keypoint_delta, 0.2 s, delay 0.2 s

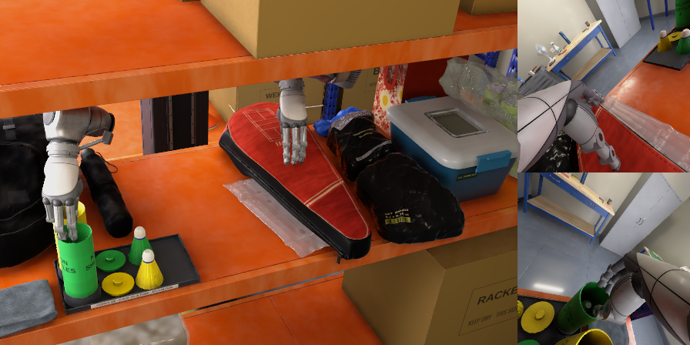R -347 863 1066, 0 100 -7, 3 -7 -100, 34, tips 14 23 134, 26 74 136, 7 72 135, -11 45 63. L 117 877 1454, 0 100 0, -15 0 99, 104, tips 9 10 133, 25 -112 135, 6 -113 135, -11 -113 131. Base. Camera 1064, 3 55 83, 100 -5 0

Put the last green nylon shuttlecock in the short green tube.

R500500500500501518501499482t499493499i500509499m500511500r500499507 L500500500t500500500m500500500r500500500 B500500500
